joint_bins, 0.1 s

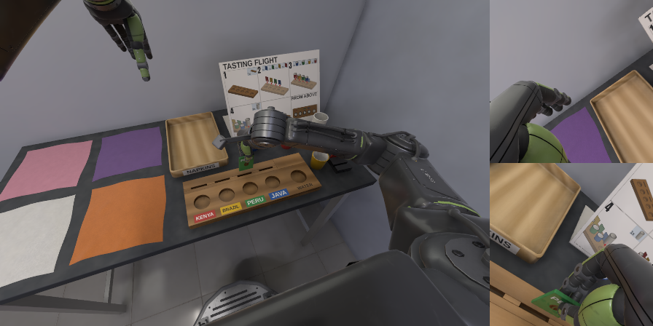R joints 62 44 -66 122 40 -91 68, 471 -151 109, 0 -1 -100, 100 -1 0, 0, tips 15 39 124, 23 54 125, 6 54 125, -10 43 56, -22 42 51. L joints 103 14 -65 72 62 -99 51, 588 52 372, 0 0 -100, -100 0 0, 96, tips 15 12 123, 21 -106 124, 4 -106 125, -13 -107 122, -28 -104 102. Torso joints 437. Base. Head -18 50. Camera 97 -25 551, 61 -20 -77, -31 -95 0

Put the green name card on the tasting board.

128 125 127 127 127 127 129 0 128 128 128 128 128 128 128 128 128 128 128 128 128 128 128 128 128 128 128 128 128 128 255 128 128 128 128 128 128 128 128 128 128 128 128 128 128 128 128 128 128 128 128 128
